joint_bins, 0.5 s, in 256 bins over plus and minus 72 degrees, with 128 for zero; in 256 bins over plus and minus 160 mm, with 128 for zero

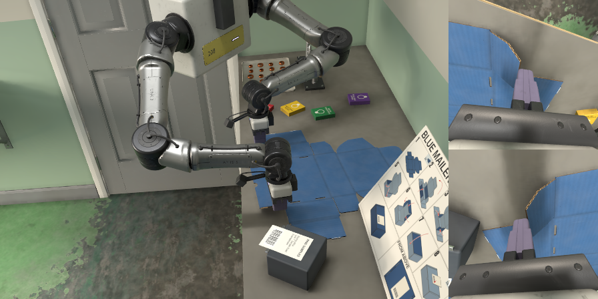R joints 56 49 -66 91 68 -87 -9, 543 -323 879, 0 0 -100, -73 68 0, 0. L joints 73 0 -104 109 70 -83 159, 303 -103 878, -1 1 -100, -73 68 1, 0. Torso joints 361. Base. Camera 1118 -1065 1776, -58 56 -59, 75 66 -11

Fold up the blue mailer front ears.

124 128 131 136 145 124 134 0 129 125 129 120 111 138 126 0 128 128 128 128
